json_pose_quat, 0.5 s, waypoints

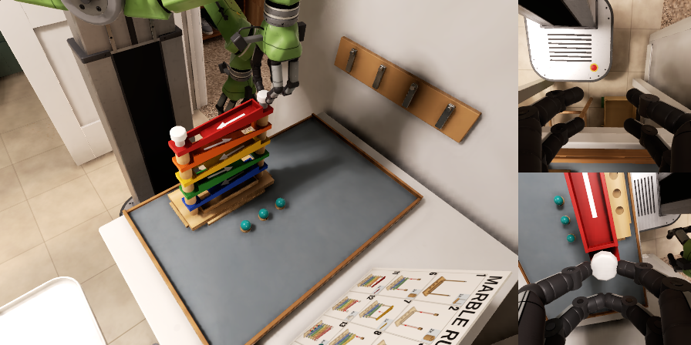R 343 126 1048, 0 0 -100, -98 20 0, 21, tips 18 -18 146, 18 18 145, -18 5 141, -18 -5 141. L 137 186 811, -9 0 -100, 1 100 0, 44, tips 19 30 146, 18 -30 147, -18 -30 146, -18 30 147. Base. Camera 752 -263 1446, -48 44 -76, 62 78 6
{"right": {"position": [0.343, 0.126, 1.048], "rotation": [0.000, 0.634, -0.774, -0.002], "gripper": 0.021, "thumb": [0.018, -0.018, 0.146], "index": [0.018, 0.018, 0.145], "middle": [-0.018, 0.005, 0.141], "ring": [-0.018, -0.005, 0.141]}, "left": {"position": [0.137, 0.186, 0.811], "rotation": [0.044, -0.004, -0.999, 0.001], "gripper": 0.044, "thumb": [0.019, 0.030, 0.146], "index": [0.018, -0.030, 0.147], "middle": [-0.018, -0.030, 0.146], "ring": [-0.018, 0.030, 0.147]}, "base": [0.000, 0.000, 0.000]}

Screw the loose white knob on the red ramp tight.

{"right": {"position": [0.346, 0.125, 1.048], "rotation": [0.001, 0.560, -0.828, -0.002], "gripper": 0.006, "thumb": [0.018, 0.015, 0.129], "index": [0.016, -0.026, 0.117], "middle": [-0.018, -0.023, 0.121], "ring": [-0.018, 0.023, 0.122]}, "left": {"position": [0.136, 0.186, 0.811], "rotation": [0.043, -0.004, -0.999, 0.000], "gripper": 0.043}}
